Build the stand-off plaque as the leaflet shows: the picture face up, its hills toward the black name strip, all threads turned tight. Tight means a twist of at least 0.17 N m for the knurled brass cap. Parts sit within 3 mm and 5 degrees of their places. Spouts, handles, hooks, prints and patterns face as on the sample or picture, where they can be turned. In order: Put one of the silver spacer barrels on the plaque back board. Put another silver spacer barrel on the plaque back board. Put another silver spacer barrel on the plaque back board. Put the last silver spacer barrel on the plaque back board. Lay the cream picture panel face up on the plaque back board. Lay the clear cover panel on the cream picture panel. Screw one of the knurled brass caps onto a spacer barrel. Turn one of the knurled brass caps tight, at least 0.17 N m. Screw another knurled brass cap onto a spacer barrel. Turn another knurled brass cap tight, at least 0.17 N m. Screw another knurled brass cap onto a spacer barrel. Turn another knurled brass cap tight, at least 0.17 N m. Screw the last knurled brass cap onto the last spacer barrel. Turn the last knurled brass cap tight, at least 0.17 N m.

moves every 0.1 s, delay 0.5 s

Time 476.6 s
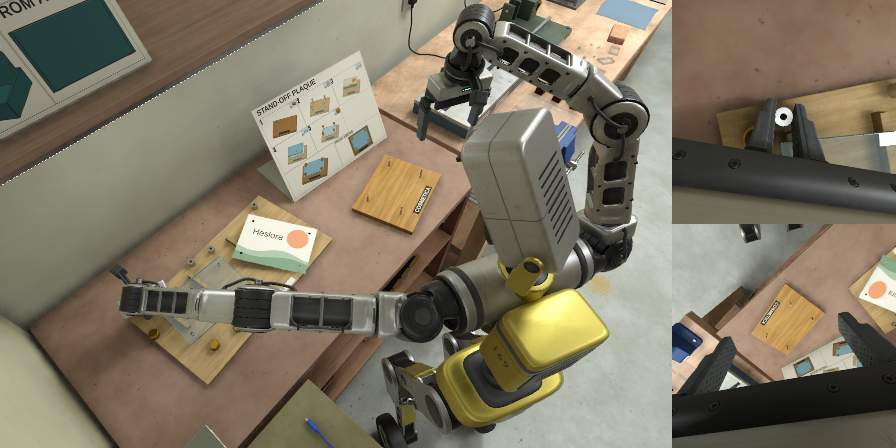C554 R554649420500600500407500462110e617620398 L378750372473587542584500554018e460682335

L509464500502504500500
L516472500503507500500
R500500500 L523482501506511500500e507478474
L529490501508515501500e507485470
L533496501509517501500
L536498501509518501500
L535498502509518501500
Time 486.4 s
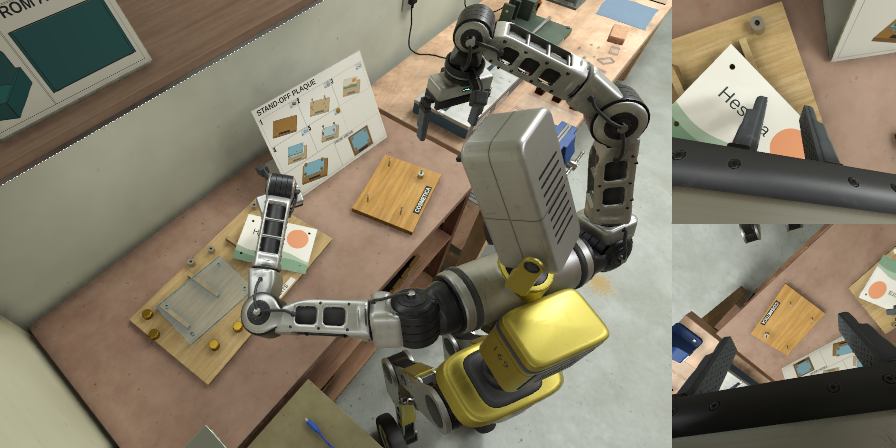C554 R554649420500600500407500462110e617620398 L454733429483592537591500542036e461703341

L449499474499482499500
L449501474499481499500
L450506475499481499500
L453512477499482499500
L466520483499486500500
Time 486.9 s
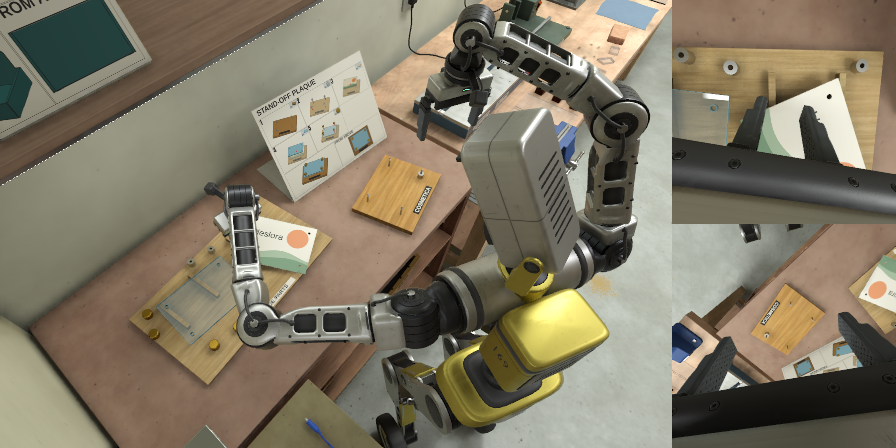C554 R554649420500600500407500462110e617620398 L426734415474593526571500571036e461700334

L481524491499490501500
L493517497499494501500
L498506500
hold
hold
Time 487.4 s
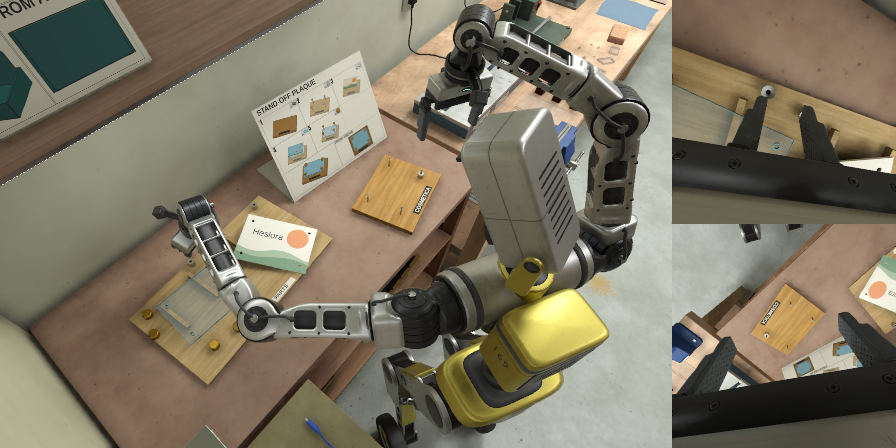C554 R554649420500600500407500462110e617620398 L402736403470594516546499589036e460699337

L500508500500500500491
L500516499
L499520499
L499517500
L500510500
hold
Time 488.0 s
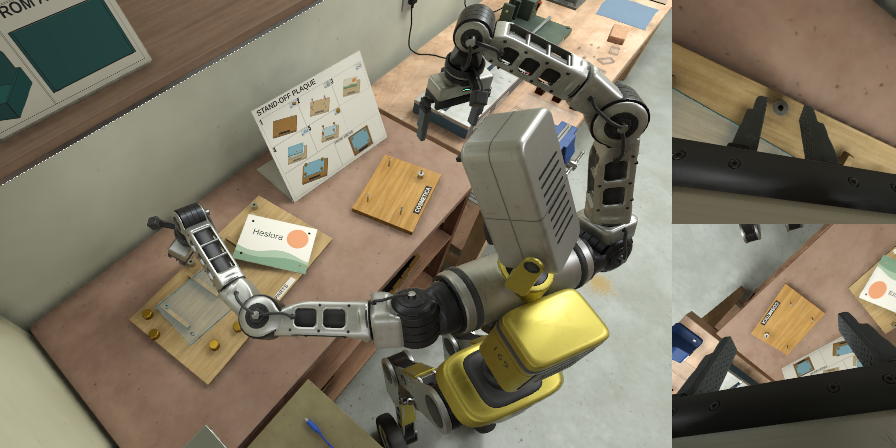C554 R554649420500600500407500462110e617620398 L397743400468594512537500593036e461701339

L500500500
L500500500500500500489
hold
hold
L500500500500500500497
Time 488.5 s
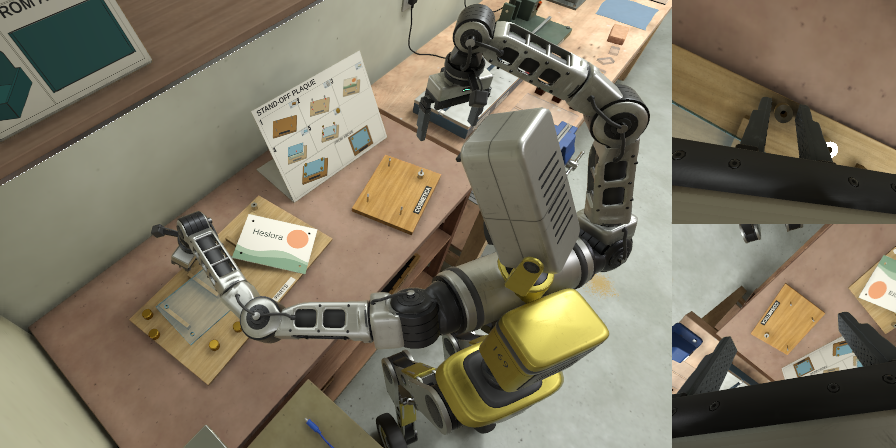C554 R554649420500600500407500462110e617620398 L397751400468594512537500593027e461703338

hold
hold
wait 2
L501484500
L502468502
L510459507501502500500
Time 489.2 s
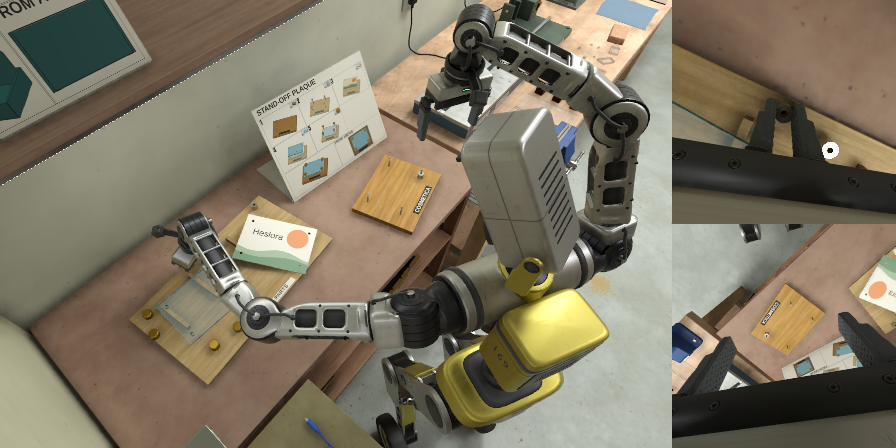C554 R554649420500600500407500462110e617620398 L397751400468594512537500593017e461703338

L521461513500503500500
L533473521500505500500
L542488527500507500500
L546498530500508500500
L546500530500508499500
L546500530500507499500
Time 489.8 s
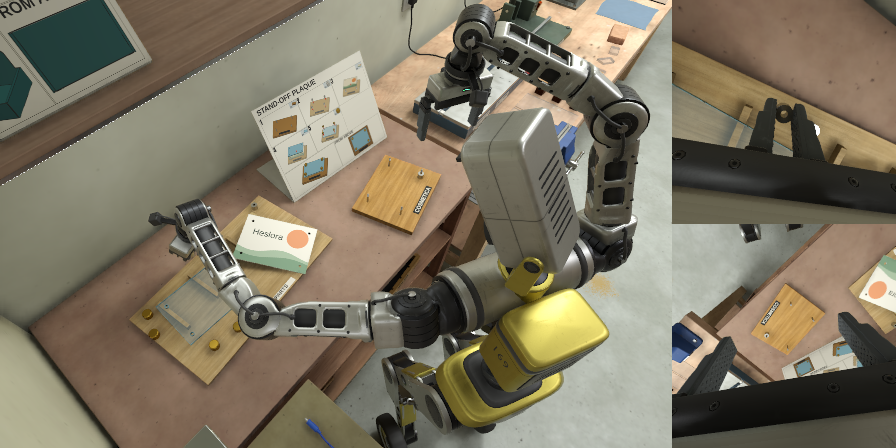C554 R554649420500600500407500462110e617620398 L400738402468594514538500592017e461700338

L546501530500507500500
L546500530500508500500
L546500530500508500500
L547500530500507499500
L547500530500507499500
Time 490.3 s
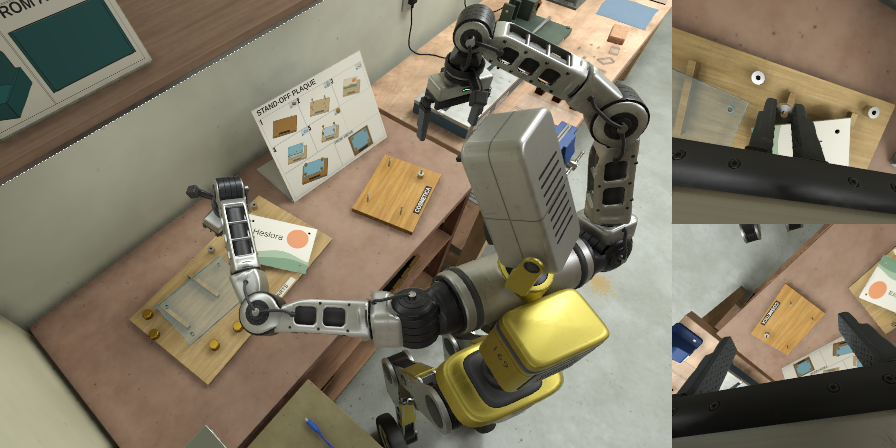C554 R554649420500600500407500462110e617620398 L422732416470594517550500587017e461700340

L546500530500508500500
L546500530500508500500
L546500530500507500500
L546500530500507500500
L546500530500508500500
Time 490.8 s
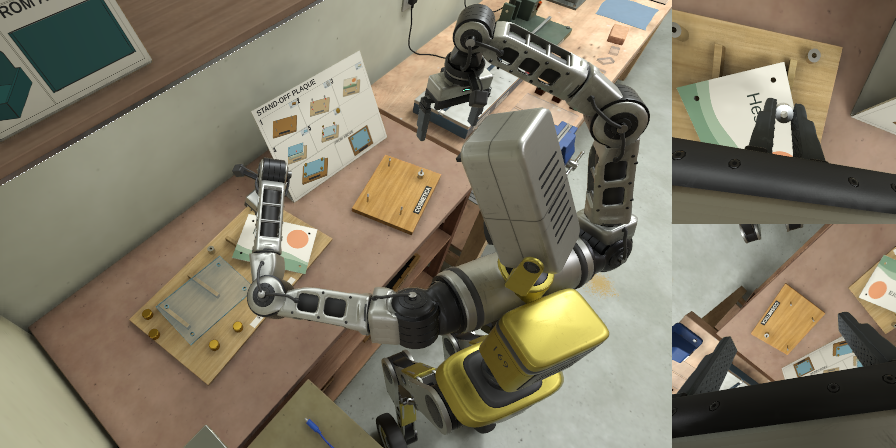C554 R554649420500600500407500462110e617620398 L447732433473594521561500579017e463703351

L546500530500508499500
L546501529500507500500
L546500529500507500500
L547500530500508500500
L547499530501508500500
